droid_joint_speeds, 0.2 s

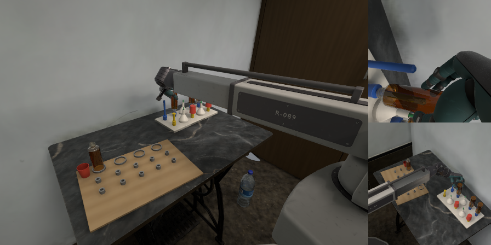R joints -17 88 237 -48 -53 5, 876 106 137, 17 -68 -71, 97 23 1, 32, tips 15 21 122, 24 68 123, 6 68 122, -8 29 64, -17 31 56. Torso joints 561. Base. Camera -5 488 499, 78 -40 -48, -45 -89 1

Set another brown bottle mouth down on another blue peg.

[0.01, -0.02, 0.002, 0.01, 0.04, 0.01, 0.82, -0.006, -0.012, 0.002, 0.001, 0.009, 0.002, -0.003, 0.007, 0.001, 0.000, 0.000, 0.000, 0.000, 0.000, 0.000, 0.000, 0.000, 0.000, 0.00]
